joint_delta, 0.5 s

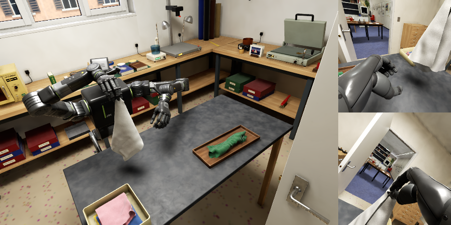R joints 146 33 -85 108 57 -85 76, 519 -81 417, 71 0 -71, 71 0 71, 0, tips 11 45 122, 19 52 125, 5 56 126, -13 48 122, -27 50 110. L joints 99 57 -69 118 84 -47 68, 501 79 186, 0 -72 -70, -97 17 -17, 38, tips 15 -20 124, 21 -73 125, 4 -73 125, -12 -74 122, -28 -75 109. Torso joints 179. Base. Camera 1292 -344 823, -70 47 -54, 59 80 -8

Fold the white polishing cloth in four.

R499488506479519482516500t508526486i500483492m500488494r500500500l500500500 L500500500500500500500501t500500500i500500500m500500500l500500500 B500500500
